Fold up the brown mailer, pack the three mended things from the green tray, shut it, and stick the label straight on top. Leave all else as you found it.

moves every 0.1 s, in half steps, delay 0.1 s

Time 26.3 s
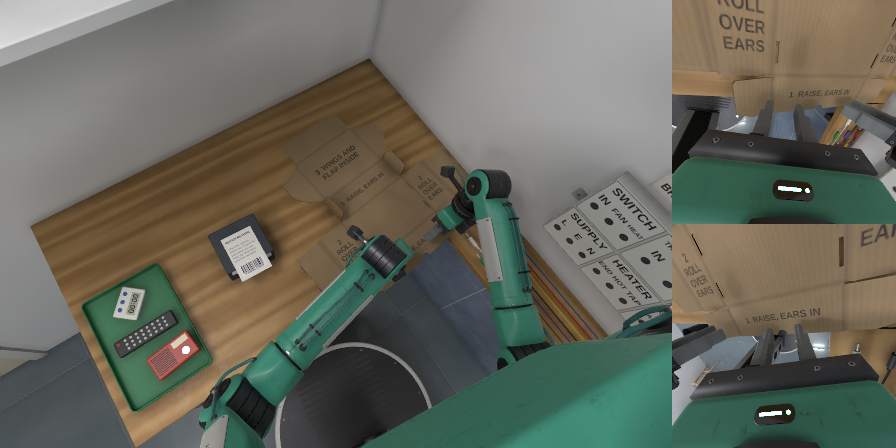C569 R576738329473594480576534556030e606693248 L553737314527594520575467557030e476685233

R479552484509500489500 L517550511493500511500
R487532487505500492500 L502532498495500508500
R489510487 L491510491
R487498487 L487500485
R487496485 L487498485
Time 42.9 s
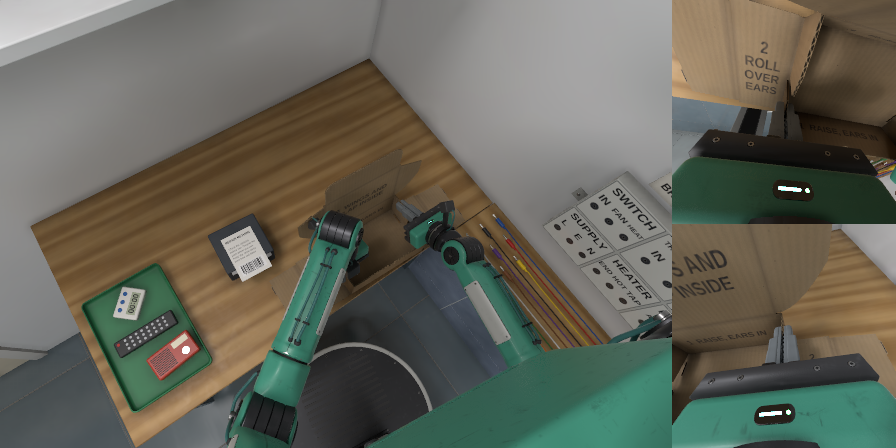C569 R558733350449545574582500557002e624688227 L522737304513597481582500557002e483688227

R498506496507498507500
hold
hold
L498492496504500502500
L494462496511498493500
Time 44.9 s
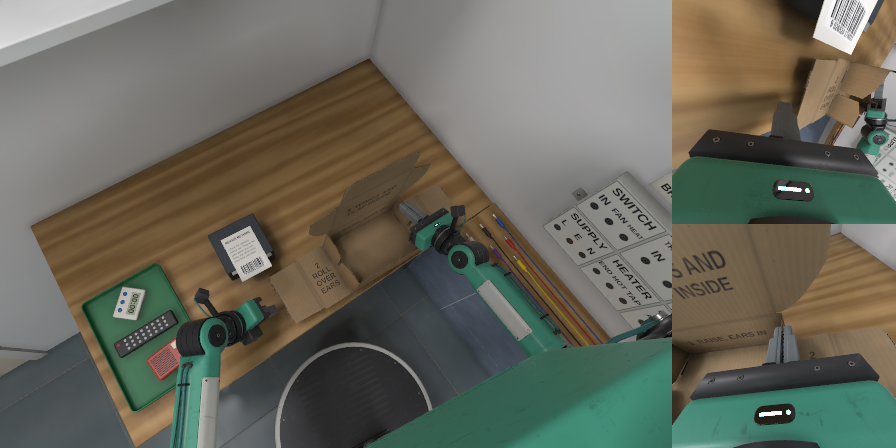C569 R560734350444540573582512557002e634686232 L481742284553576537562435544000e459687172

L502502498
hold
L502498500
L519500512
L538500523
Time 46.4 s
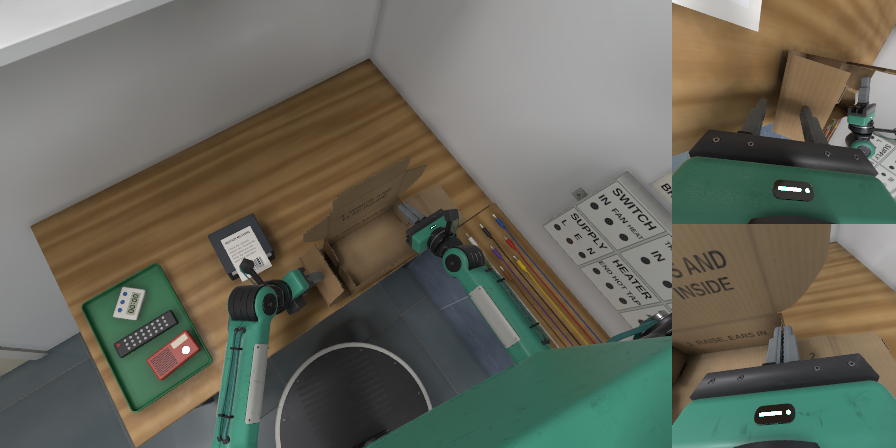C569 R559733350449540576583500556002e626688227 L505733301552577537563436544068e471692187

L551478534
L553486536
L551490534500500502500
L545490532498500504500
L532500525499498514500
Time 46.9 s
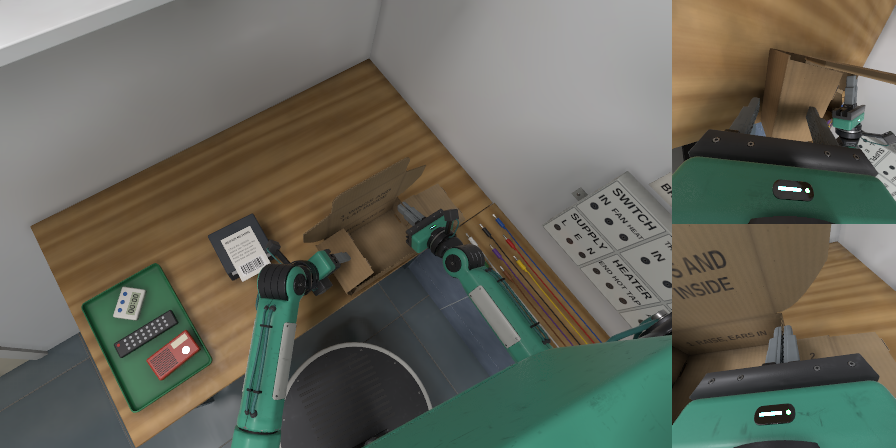C569 R559733349448540575582500557002e627687227 L518729310551578536564437545070e479693198

L517514517500498524497
L509518513503498532500
L505516514501498538493
L499516512501496540500
L493516509501494540491
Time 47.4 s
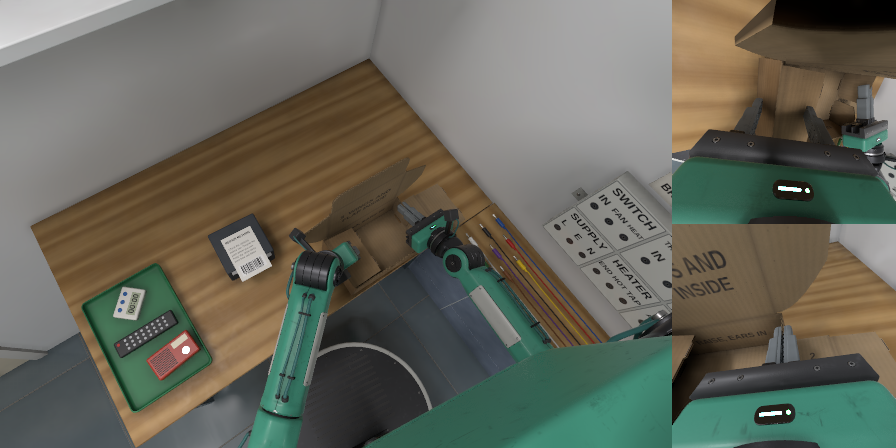C569 R559733349448540575582500557002e627687228 L521733315525589538578458546062e485693204

L488518505501492540500
L486518505501490540489
L484522503501490538500
L482524503501488538486
L478526502499488536500
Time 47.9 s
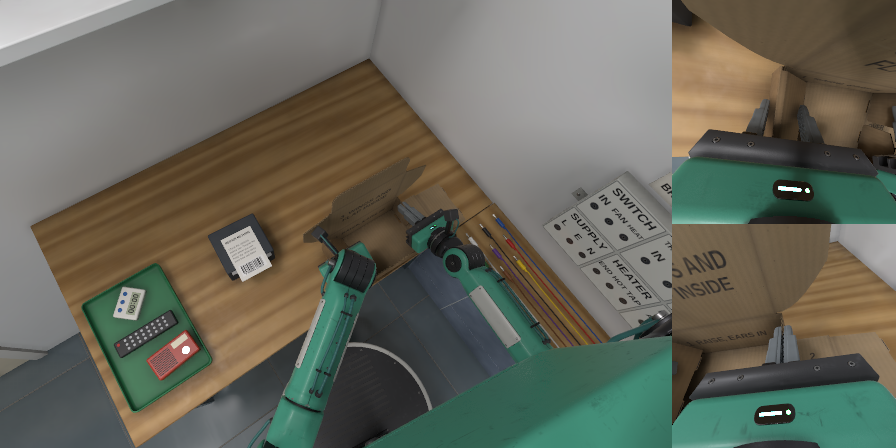C569 R559733349448540576583500557002e627687227 L517738316488591539584488553028e490693208

L482524501500488530472
L484520497502492520500
L483520493
L481516491
L485508491
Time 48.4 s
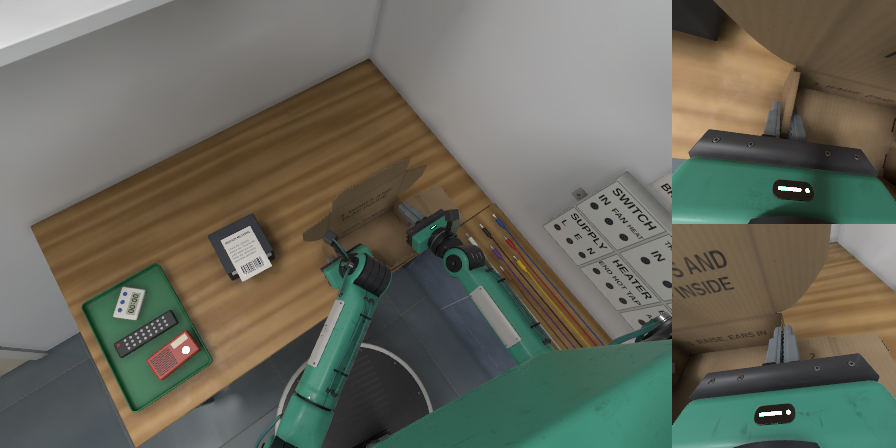C569 R559733349448540576582500557002e627687228 L514740316474588540582498557009e492692209

L485506493
hold
hold
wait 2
R498506498502498502507 L490520497498494500507
L488534499
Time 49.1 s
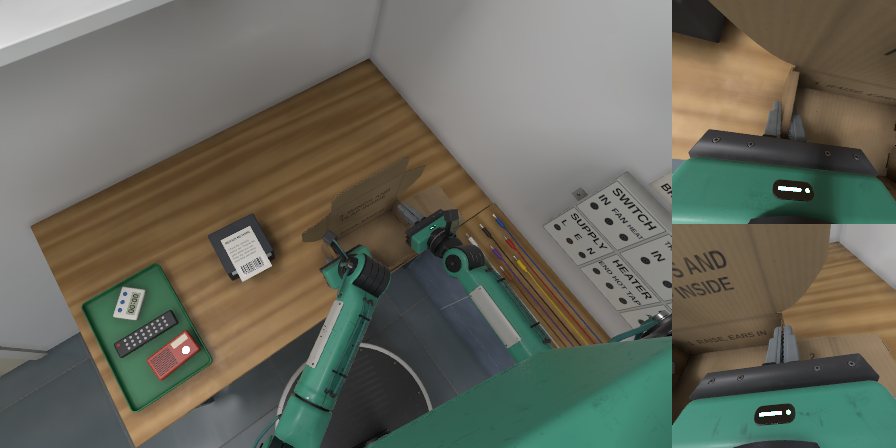C569 R559733349448540575582500557002e627687228 L514740316474588540583499556009e491692209

L486544501
R496506498502500500507 L486542501496496500507
L486540501
R496506498500498502523 L486536501498496502500
hold
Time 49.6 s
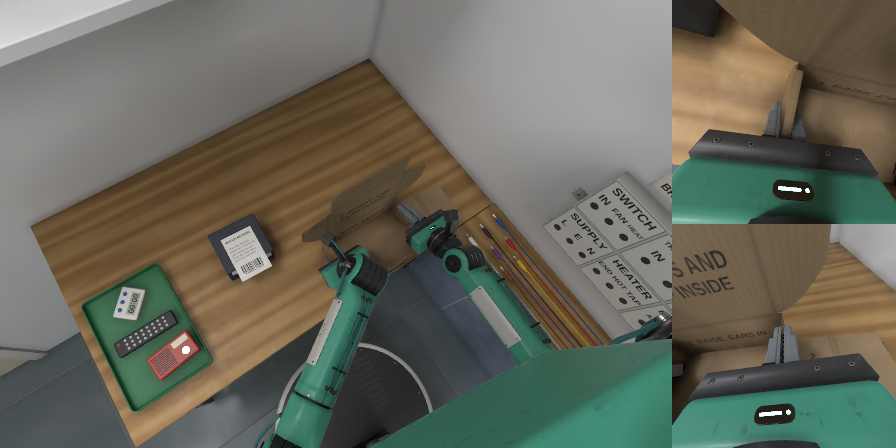C569 R559733349448540575582500557013e628687229 L514744317474588539582500557010e492692210

R498508500500500500500
hold
R496504498498498500500 L486530501
R503486490486494497500 L490514499
R513466483471490494500 L492500497
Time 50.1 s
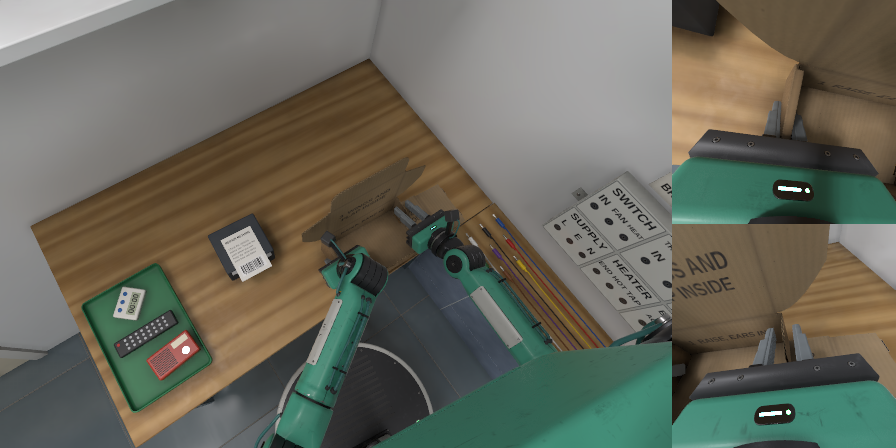C569 R559733348447541574581501558025e628687227 L514744317474589538582500557010e492692210

R524454480465490495500e504496494 L494496496
R531456481465490495500e519496512 L494496495
R523466482465488495500 L478498482
R511478483463488495500 L461498469502500500500e465504469
R503490488463488495500 L451500464506500496500e452504454
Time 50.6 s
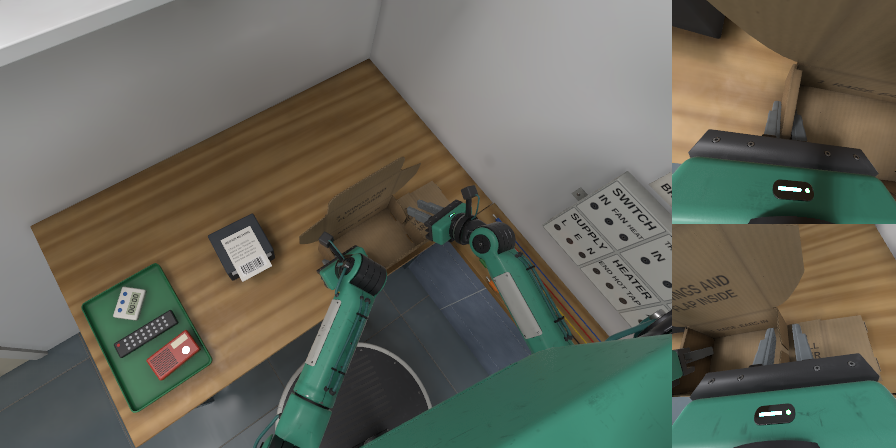C569 R565723344443564551576517563025e633686231 L510744314472588538581500558010e489693206

R500498494463488495497 L449500462509500489500
R502504496463488495500 L449500462511500487500
R502504496463488495497 L451500464511500489500
R502504496466488497500 L451500464507500493500
R502504498466488497497 L451500464
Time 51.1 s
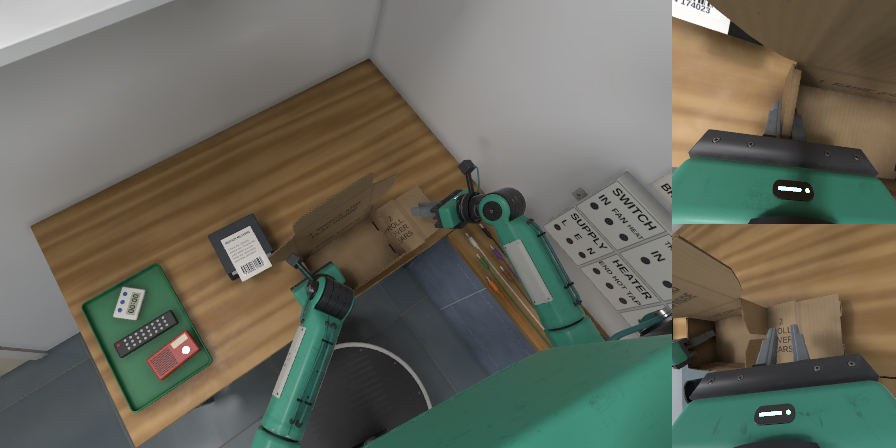C569 R566723343443579520571535561019e637686249 L497743305481588544581489558009e477693191

R502504498464488497500e494498569 L451500464
R502504498464488497497 L451500464
R500508496464488497500 L451502464
R500514494464488497497 L451500464e459490465
R491528489464488497500 L451500464e457488465
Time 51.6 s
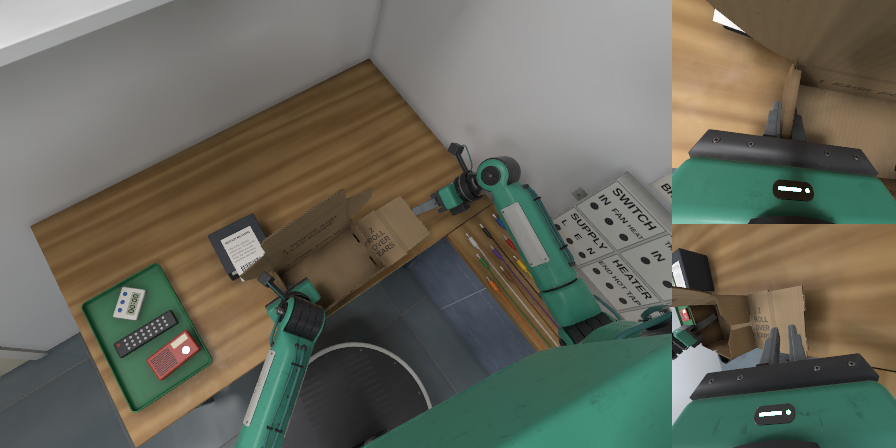C569 R567725343444582486565553554010e635685267 L484743295481588544581488558009e467691180

R485540485466488497497 L455500466
R489550489476492498500 L472500478
R496556494484496499497
R498558496
R498554498
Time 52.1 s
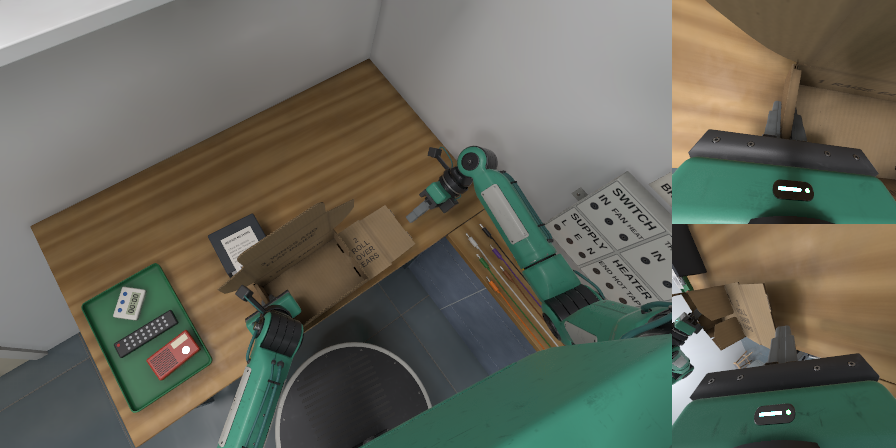C569 R565738341447576463563565544000e628685276 L476743290481588544581488558009e463689176

R500534498
R500510498
hold
hold
hold
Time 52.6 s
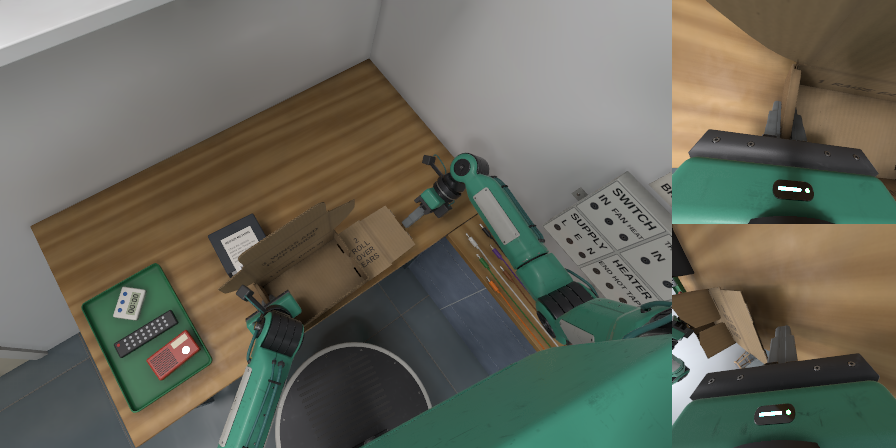C569 R565744341447577463563564544000e627686276 L477743290481588544581489558009e463689176

hold
hold
R500498500
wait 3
Re482506495
Re459514487
Re444520482
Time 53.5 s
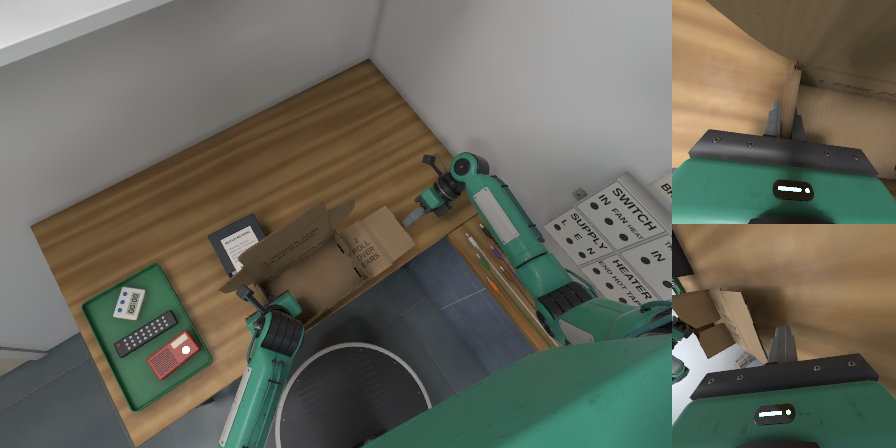C569 R565744341447577463563564544000e623687274 L477743290481588544581489558009e462689176

R500500498e440518483
Re439516485
Re451510490
hold
hold
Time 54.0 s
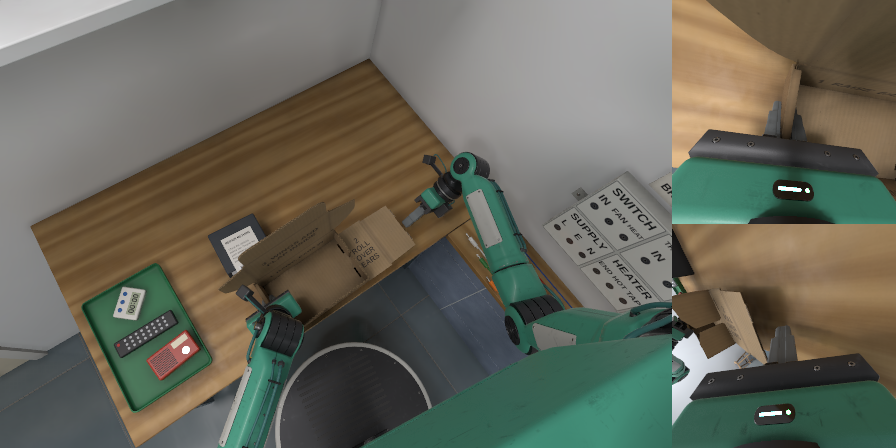C569 R564744341447576463562565544000e611690271 L477743290481588544581488558009e463689176

R502498498
hold
hold
R481502484 L500500498502500500490
R466500471
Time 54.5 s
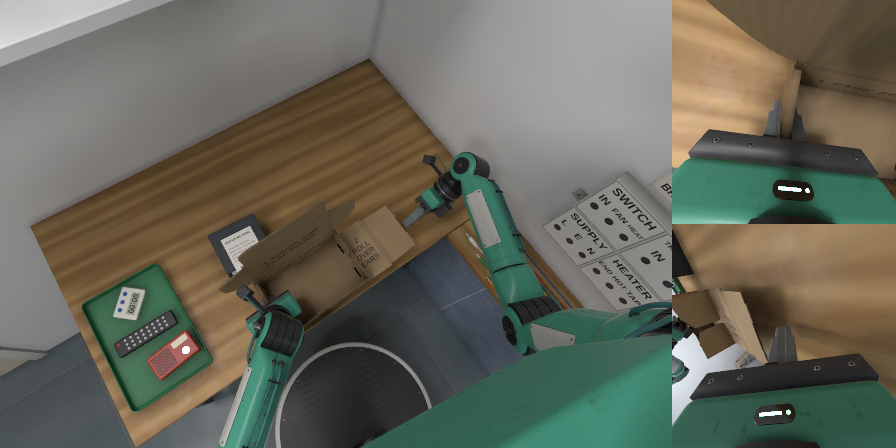C569 R563744340447577463563564544000e610691270 L477743290481588544581488558009e462689176

R470480472
R483458485 L500500498500500502500
R477450484e509500493 L500502500496500506500
R462454471500498500500e526498494 L502500502495500510500
R442468457e519500486 L502500502493502515500
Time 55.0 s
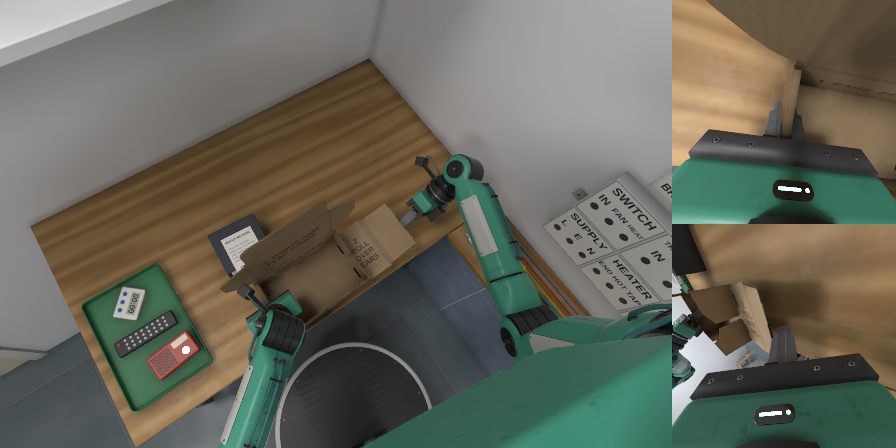C569 R555735334448577463563564545000e612691265 L477744290478589541581493558009e464690178

R432482449500500500540e492506477 L502500502493500515500
R440500455498500500540
R447510462498500502540
R457498469500500502540
R455480466500500502527
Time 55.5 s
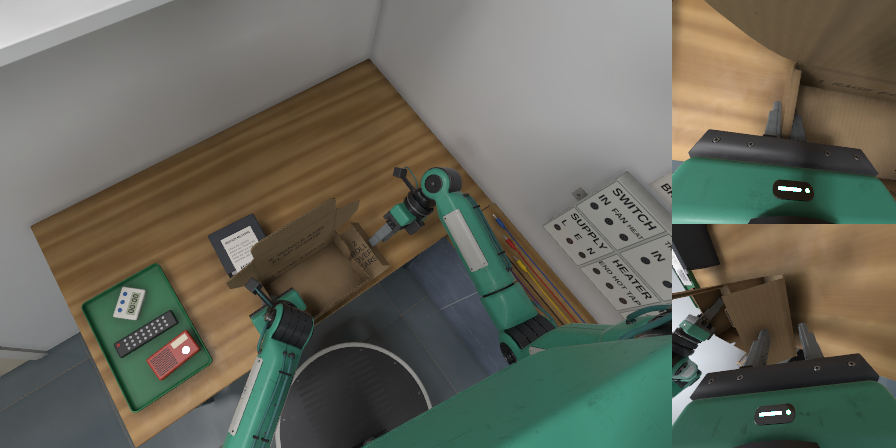C569 R541734324448577463563564545064e608693260 L477744290473589537581500558009e465691180

R451478462
R447486460
R449490464
R455490468504500498500
R468500479514500495500
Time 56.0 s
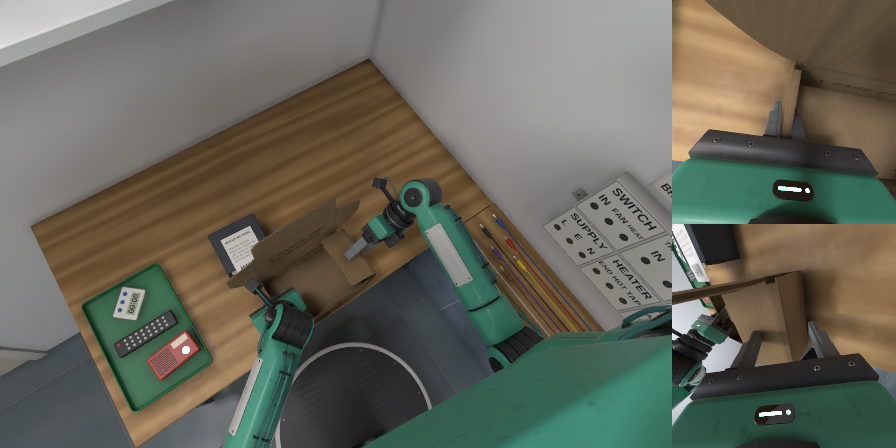C569 R527730314449578464563563545070e602694254 L477744290473589537581500558009e465691180

R477514490523502492497
R482518497531504489500
R486518499537504487495
R490516503539504487500
R495516508537506487491
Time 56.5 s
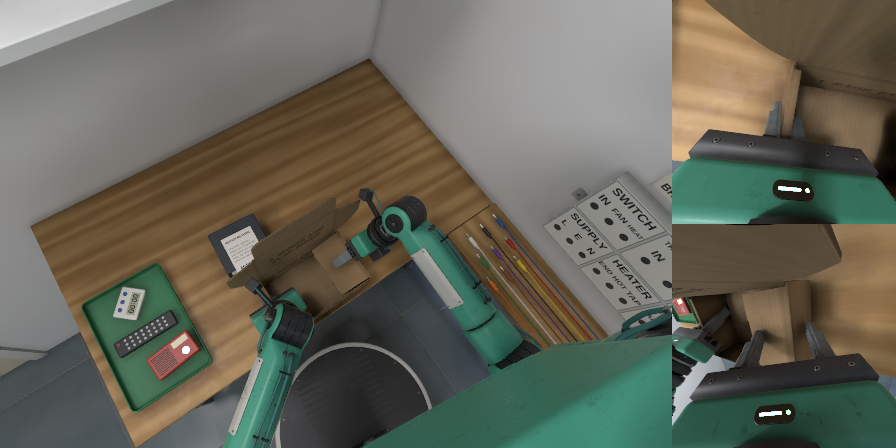C569 R522734313457590489570541559062e604694247 L477744290473589537581500558009e465691180

R497516512537508489500e503498466
R499518514537510489489
R501522514537512489500
R501524516535512489490
R506526520533512489485
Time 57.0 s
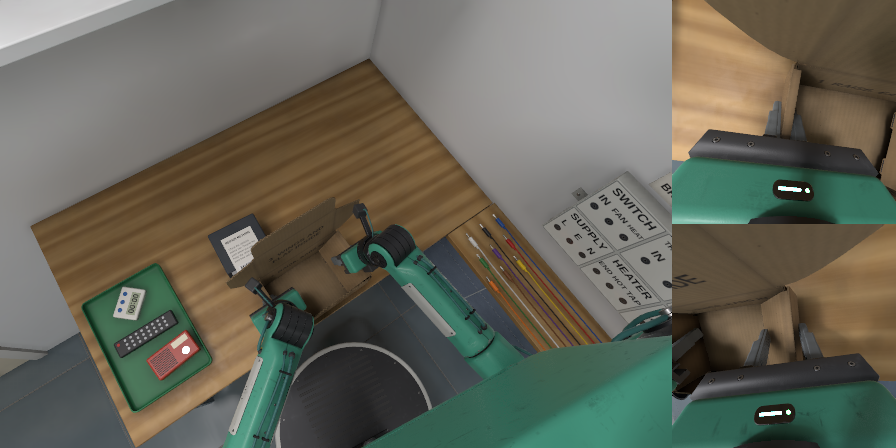C569 R522739318467591524578512561033e605693238 L477744290473589537581500559009e465691181

R505526518529512490490
R507520513518508495472
R511516509
R515512513
R515506513
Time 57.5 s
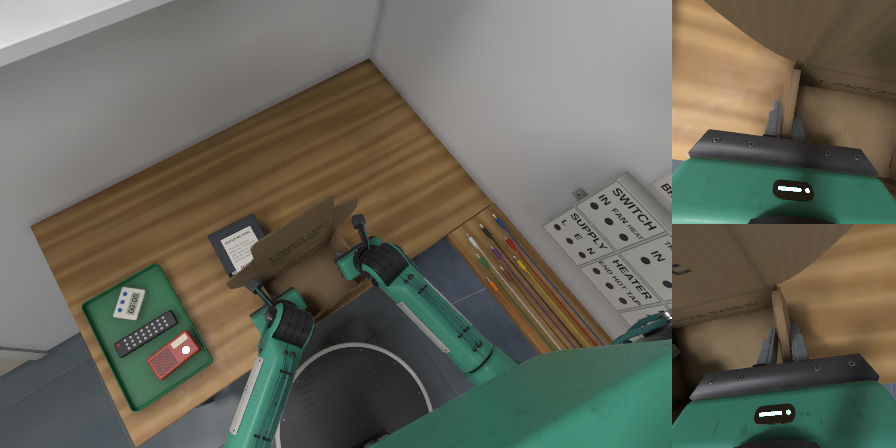C569 R523741320471588538581502558009e605693235 L477744290473589537581500559009e465691181

R509504507
hold
hold
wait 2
R504518506500504498507 L498500496504502504507
R502530506 L496504496
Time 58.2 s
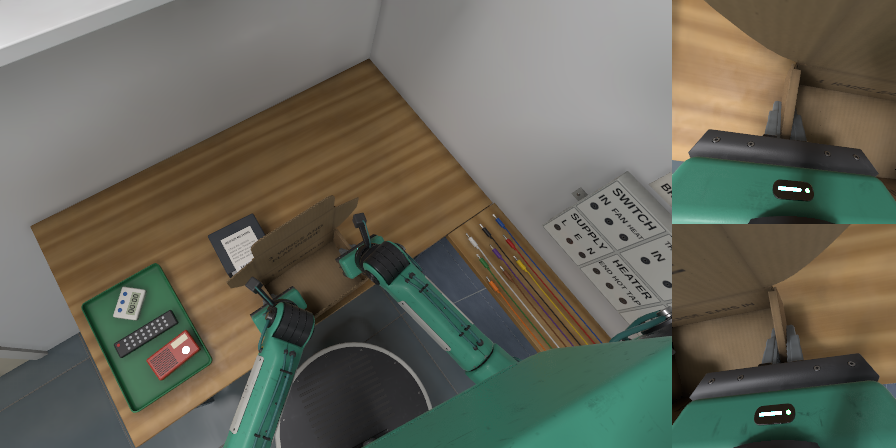C569 R524741321472588538581500559009e605693235 L477744291473589537581500559009e466691181

R501540508498504498507 L496512498
R501540508498504498507 L494520500502502502507
R501538508 L494528500
R501532508 L492534501
R501532508 L492534503502502502507
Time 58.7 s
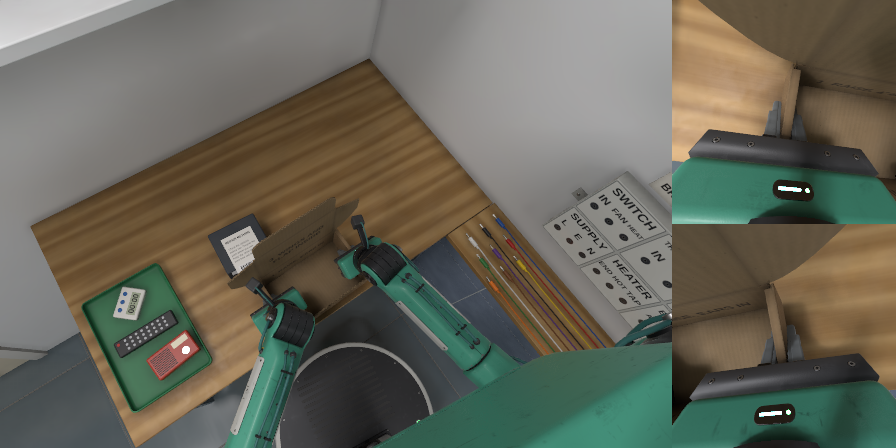C569 R523745321473589538581500558010e604693236 L477744290473589537581500559010e466691182

R501528508 L492530503
R502512506 L496514500
R504496502500502500516 L498498496502502504516
R504492502 L498496496
L498496498
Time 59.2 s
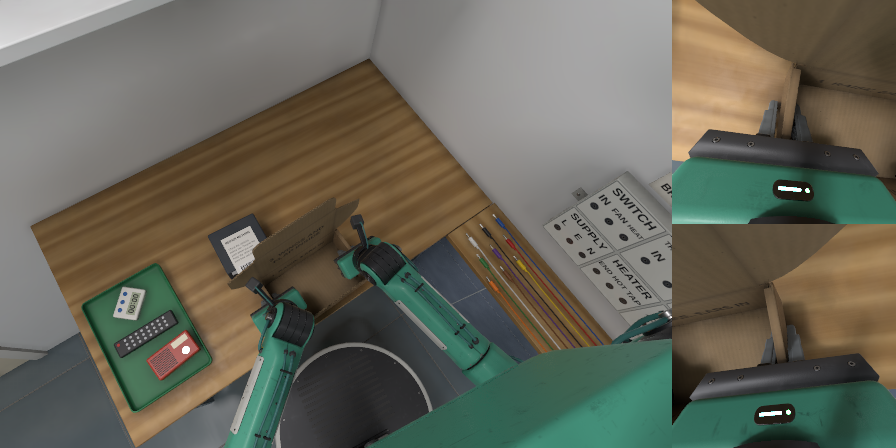C569 R524745321474589537581500558026e604693236 L477744290473589536581501559026e466691181

hold
R502494496 L500494496
R504474494 L504474494
R507450489500498500500 L507450491
R511438487502490494500 L509438487e492496495
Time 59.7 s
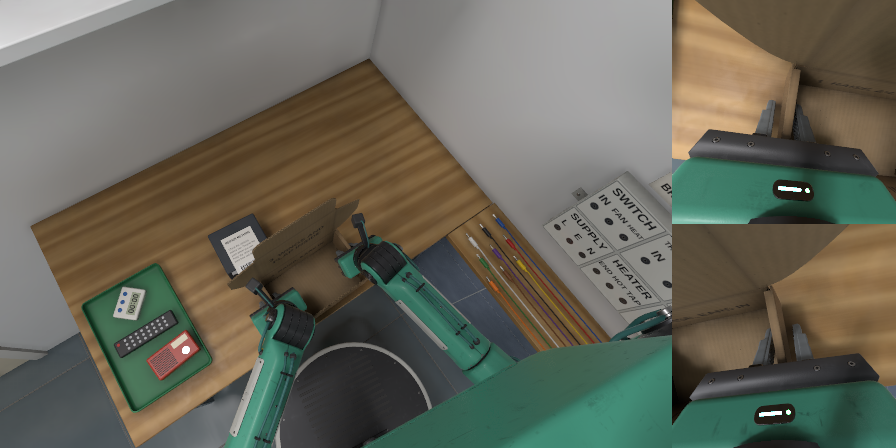C569 R524741321474589538582500558026e605693234 L477740290472588538581501558026e466691179

R511438487501478488500 L507436487500504500500
R513440491501468482500 L503438486492516503500
R516442495500460476504 L496442480484528505500
R526448504498456476500 L483456469480532506500
R537454509498456476506 L471470460480534506504
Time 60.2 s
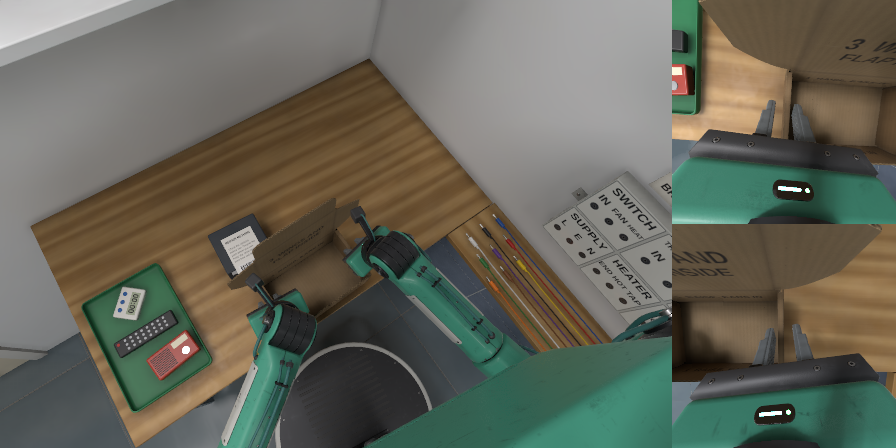C569 R528724319478592532562488577030e611693246 L478723285475590535589506546026e457688180

R547464514498456478500 L462486453482534505500
R550470520496454478507 L458496453482534503509
R550474524494454480500 L456504455482534503500
R550476526495454482507 L453506460482534503508
R547472530495454482500 L449506462484536501500
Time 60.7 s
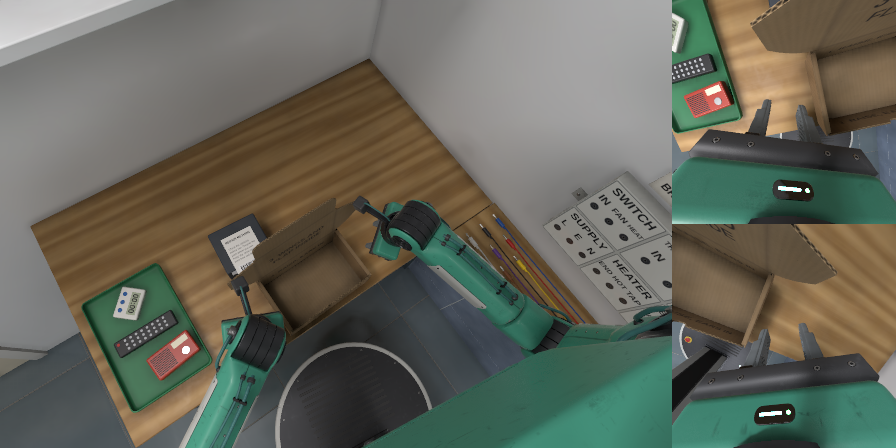C569 R540716324486597521522483596050e624689266 L466721273481595526598516513045e439679173

R539470531495456484500 L445504466484536499509
R522480518497472490500 L444506472484534499500
R508492505 L442506477486534499508
L440506479486536499500
L440506481486536499508
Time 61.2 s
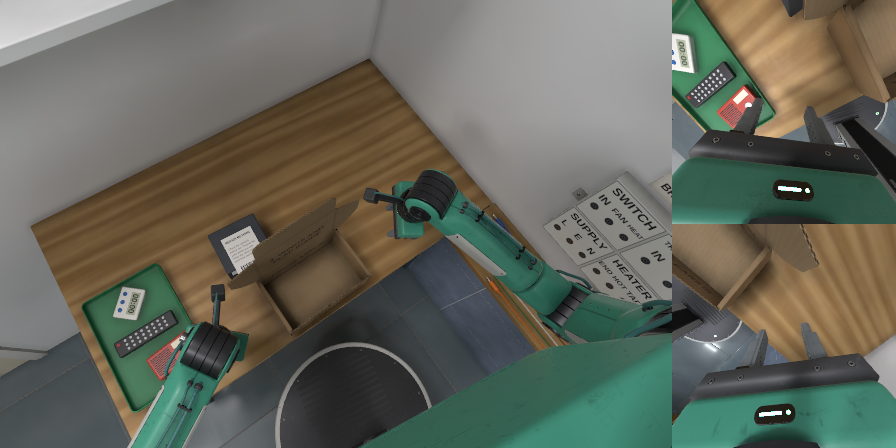C569 R547711330490598515495485599050e628685276 L451723266488598517596515478063e421666170

L440506483488536497500
L440504483488536497503
L440506483488536497500
L442510483488538495500
L446520480490538495500
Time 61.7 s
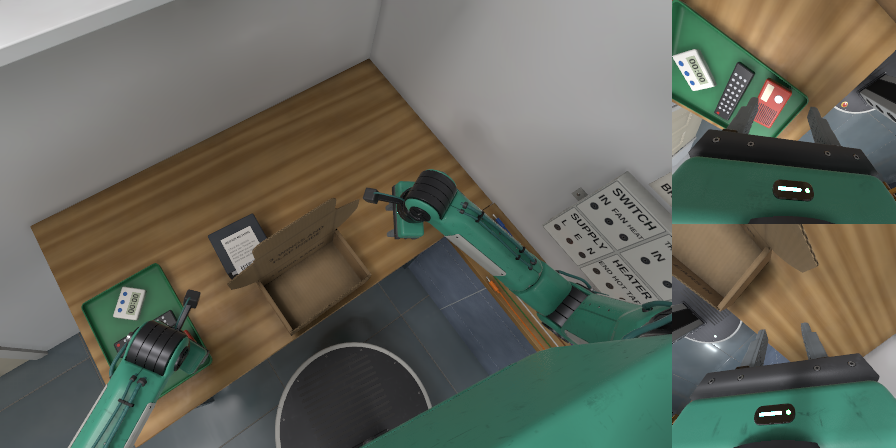C569 R547711330490598515495485599050e628685276 L434725261495600507583508445074e410653170

L454532482490534495500
L466544483492526497500
L479548486496518498500
L491532491
L500510496500502500500
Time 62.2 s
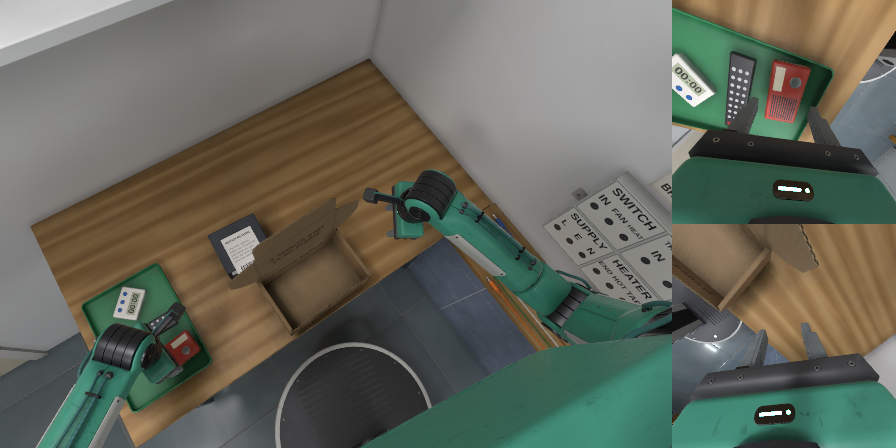C569 R547711330490598515495485599050e628685276 L424736257500600501567501426074e408651170

hold
hold
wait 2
L504498500
R504500500
L504498500
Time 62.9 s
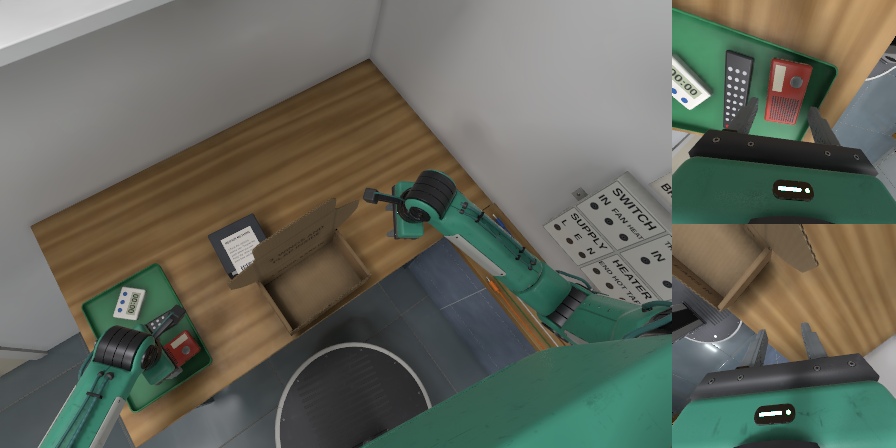C569 R547711330490598515495485599050e628685276 L424736257500600501567501426074e408652170

hold
L502498500
hold
L504502502
L509512509498502500500
L509524509
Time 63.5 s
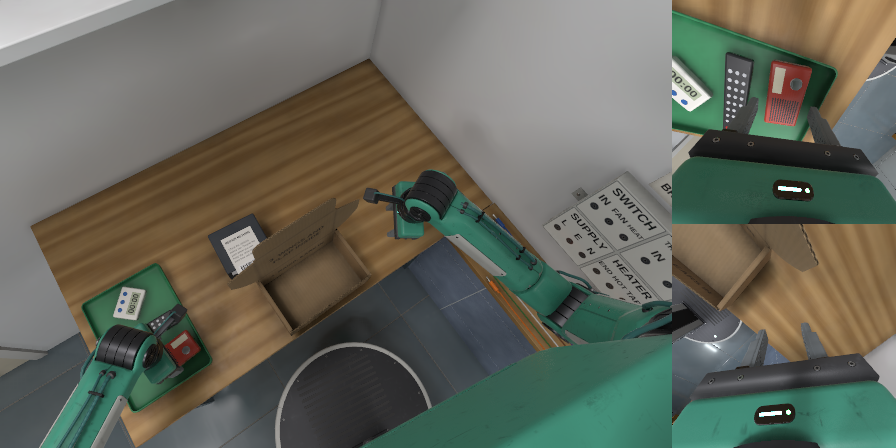C569 R547711330490598515495485599050e628685276 L425737258500600500566500425074e409653172

L506532505
L504530502
L502520498
L502508498
hold
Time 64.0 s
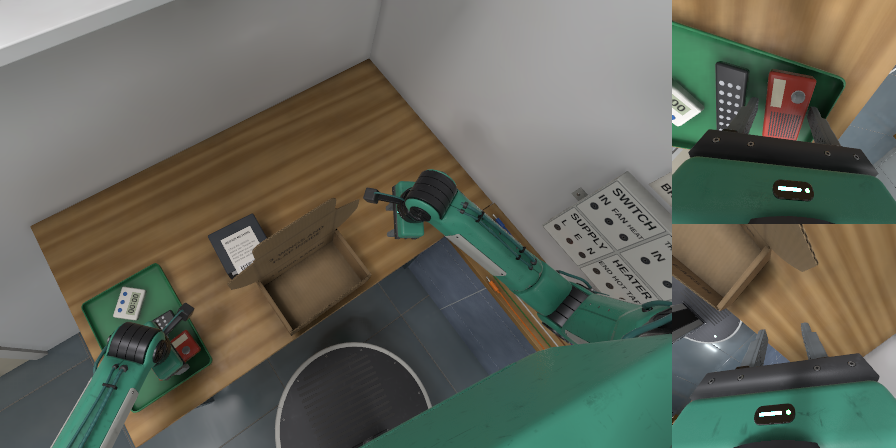C569 R547711330490598515495485599050e628685276 L425744259500600500566500425074e411657173

hold
L502498500500500500460
L502498498500500500460
L502498498500500500460
L500498498500500500490
L502490500500500500490
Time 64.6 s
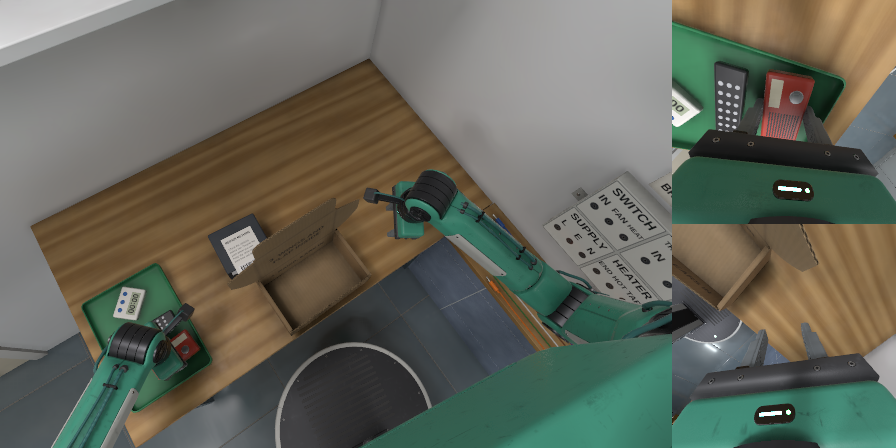C569 R547711330490598515495485599050e628685276 L425744259500600500566500425057e411657173

L502456500502500500490
L502418500
L512400501500502500500
L529404506
L555430514498502500500
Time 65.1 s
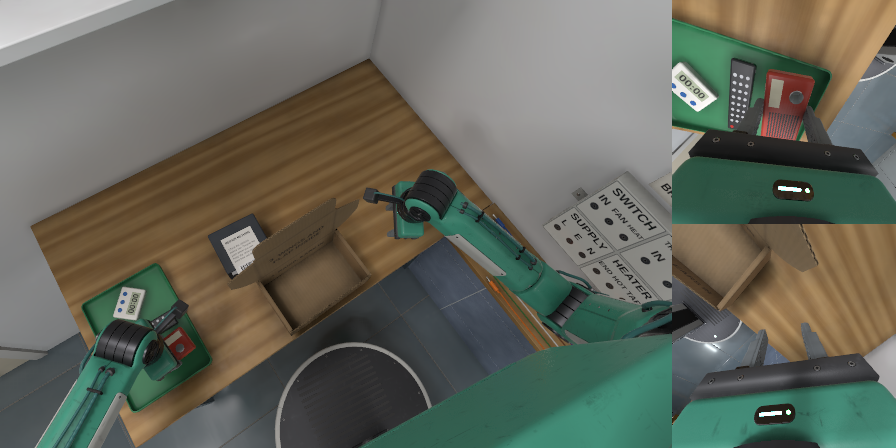C569 R547711330490598515495485599050e628685276 L427727260500600500566500425057e406649172

L580458522
L594480524500504500500
L598494524
L599500528500504500500
L599502532
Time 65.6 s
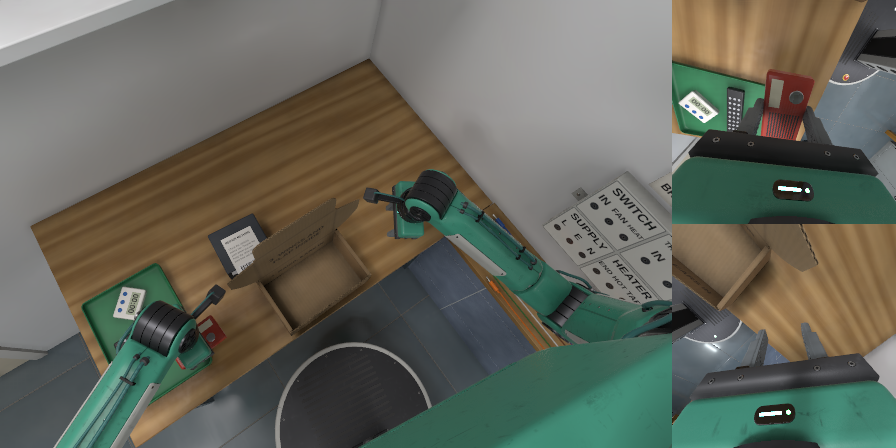C569 R547711330490598515495485599050e628685276 L449720266500600500564500423057e413661182

L595502538500502500500
L592502543502504498500
L588502549
L585500553500502500500
L583500557500502500500
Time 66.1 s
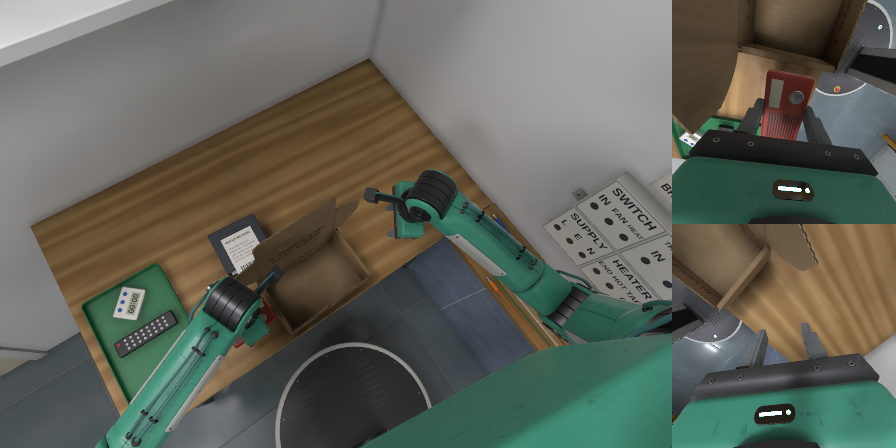C569 R547711330490598515495485599050e628685276 L474721278501600500562500421057e427675201

L583500557500504500500
L583500557
L576500552502502500500
L547500532502502500500
L517498509
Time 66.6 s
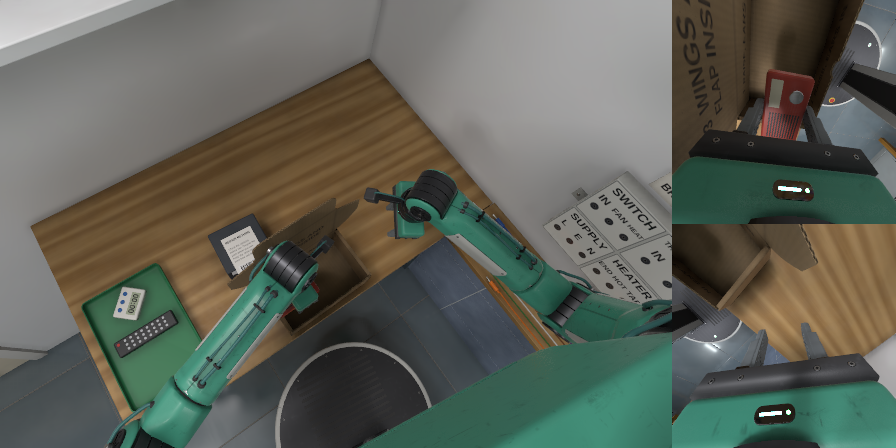C569 R547711330490598515495485599050e628685276 L495722293500600500560500420057e442680218

hold
hold
L498498498
hold
hold
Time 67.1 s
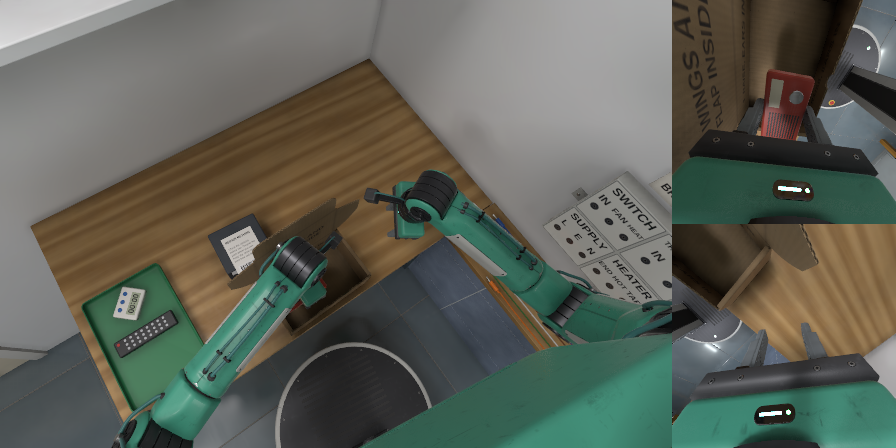C569 R547711330490598515495485599050e628685276 L496722293500600500559500420057e442680218

L498498498
hold
hold
hold
hold
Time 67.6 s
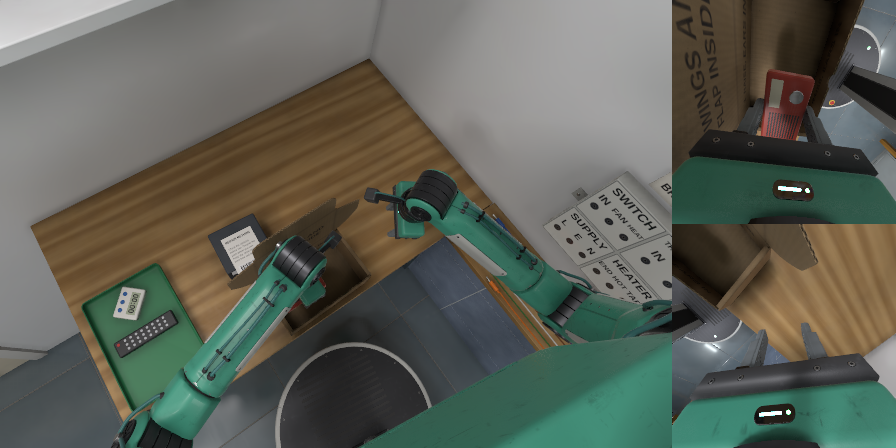C569 R547711330490598515495485599050e628685276 L495722293500600500559500420057e442680218

L502540498
L502582498
L504598496
L504590496
L502564496
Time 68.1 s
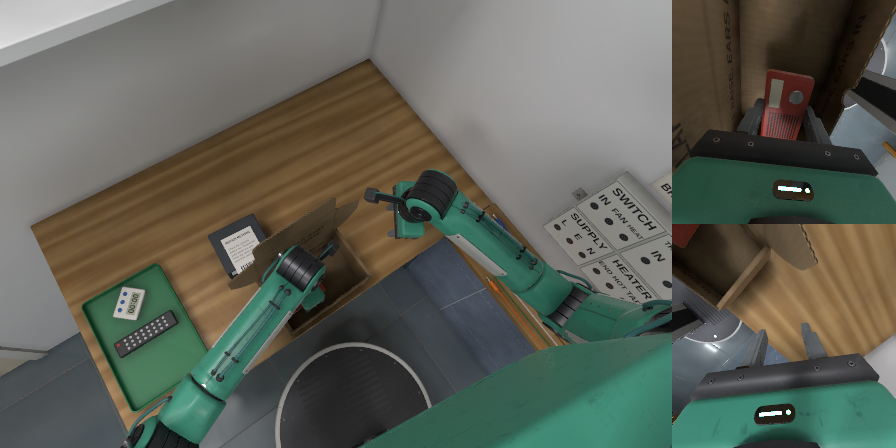C569 R547711330490598515495485599050e628685276 L496741293500600500559500420057e445683215

L500534498500500500517
L500512498
hold
hold
L502492498
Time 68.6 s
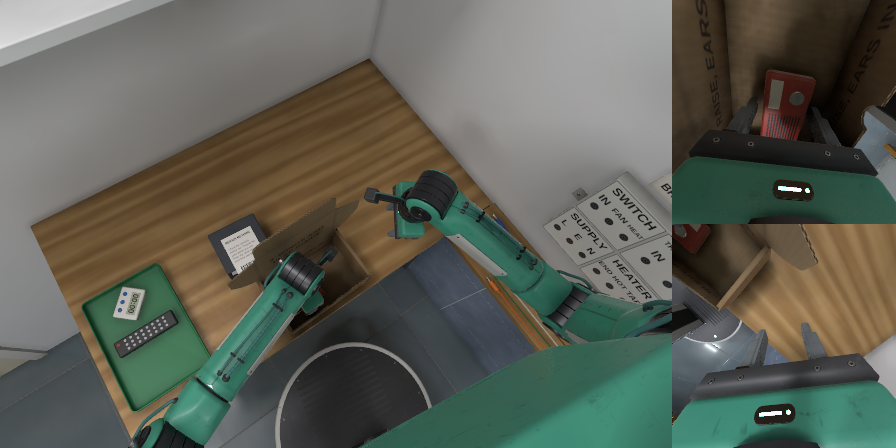C569 R547711330490598515495485599050e628685276 L496746293500600500559500420074e446683215

L502454498
L498414498
L492396495500498500500
L481400486500494500500
L457430467500488500500
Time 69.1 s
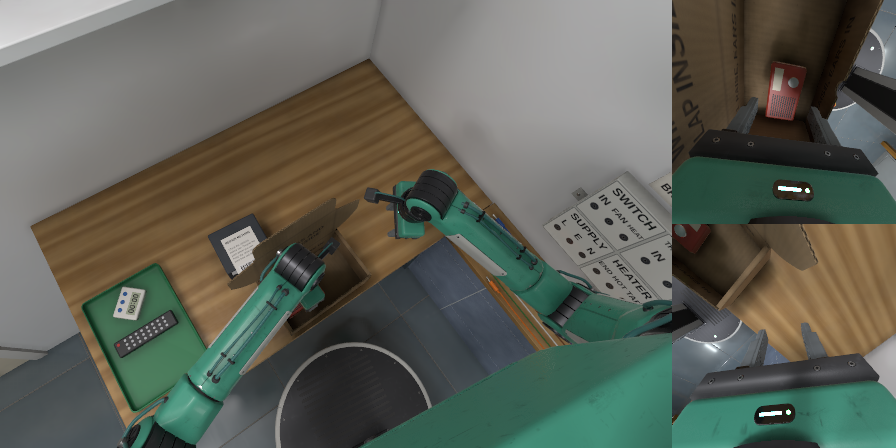C569 R547711330490598515495485599050e628685276 L494726292500600500561500421074e441681216

L432462449500482500500
L417488437498478500500
L412498435498476500500
L412504435500478502500
L411506441500478502500
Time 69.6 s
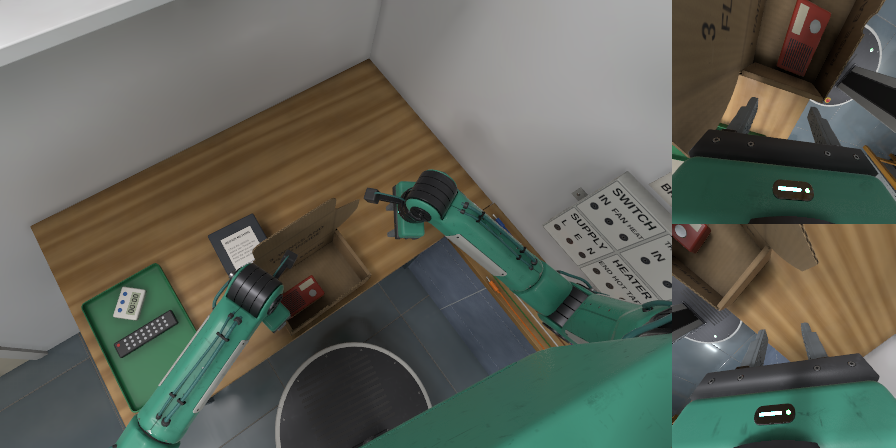C569 R547711330490598515495485599050e628685276 L473721277500600500575500434074e428675196

L406506459498478500500
L402508480498478500500
L400508504500478500500
L399510522500476500500
L400508532500476502500
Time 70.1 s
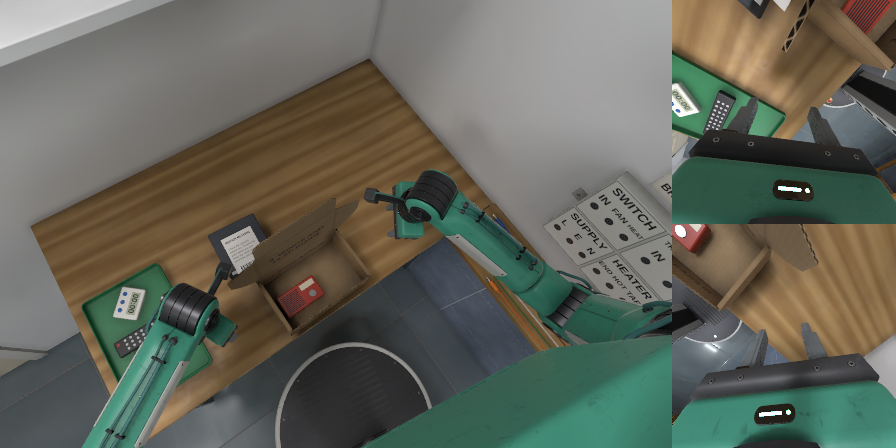C569 R547711330490598515495485599050e628685276 L446724274501600500587499451074e418667185

L402508532500478502500
L402508532500478502500
L402508532500478502497
L402508532500478500500
L402508532500478500500
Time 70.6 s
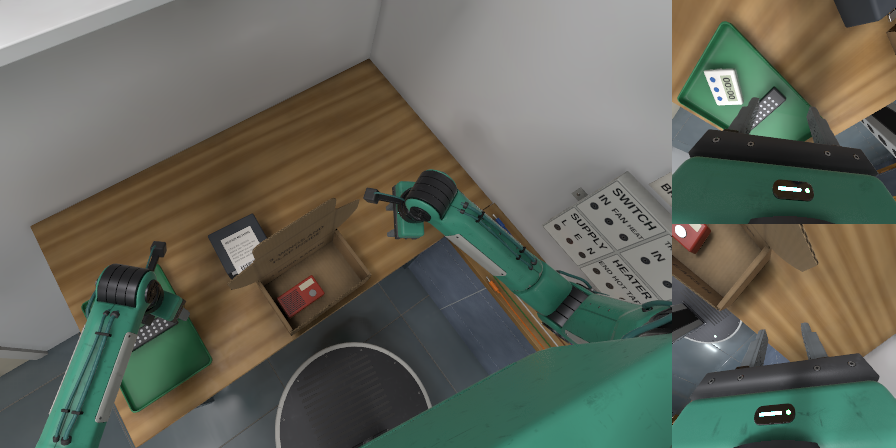C569 R547711330490598515495485599050e628685276 L419726283501600499596499471071e414664190

L404512532500478502500
L408520528500478502500
L425546512502482502500
L448566496502490502500
L473550490500496502500
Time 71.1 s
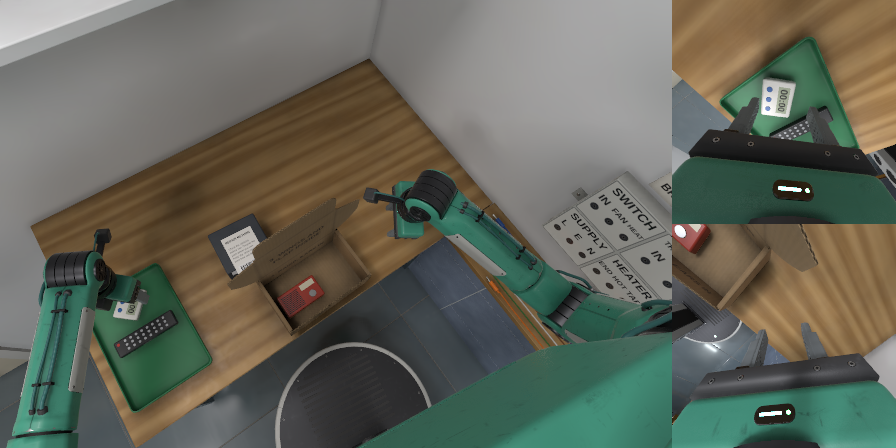C569 R547711330490598515495485599050e628685276 L397736288501600500599499488071e415664198

hold
hold
hold
hold
hold
hold
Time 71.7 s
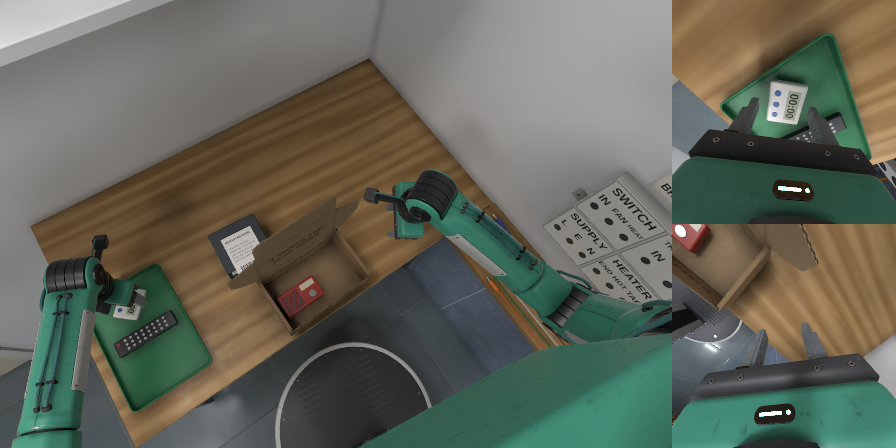C569 R547711330490598515495485599050e628685276 L395739288500600500599500488071e415664198

L504498498
hold
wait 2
L504504498
L506510496502500500500
L506518496
